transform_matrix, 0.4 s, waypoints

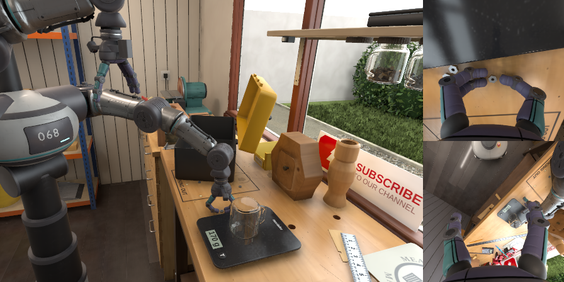R 325 23 357, 0 0 -100, 0 100 0, 83, tips 0 -50 96, 8 49 97, -8 49 97. L 478 218 -1, 9 -5 -99, -85 -53 -5, 14, tips 0 13 84, 8 -12 85, -8 -12 85. Camera 722 -346 462, -42 83 -37, 89 46 3
right matrix: -1.000 -0.002 -0.001 0.325 -0.002 1.000 0.001 0.023 0.001 0.001 -1.000 0.357; gripper: 0.083; thumb: 0.000 -0.050 0.096; index: 0.008 0.049 0.097; middle: -0.008 0.049 0.097
left matrix: 0.520 -0.850 0.092 0.478 -0.849 -0.525 -0.055 0.218 0.095 -0.049 -0.994 -0.001; gripper: 0.014; thumb: 0.000 0.013 0.084; index: 0.008 -0.012 0.085; middle: -0.008 -0.012 0.085

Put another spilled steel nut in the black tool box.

left matrix: 0.520 -0.849 0.092 0.478 -0.849 -0.526 -0.055 0.218 0.095 -0.049 -0.994 -0.002; gripper: 0.004; thumb: 0.000 0.008 0.084; index: 0.008 -0.007 0.085; middle: -0.008 -0.007 0.085
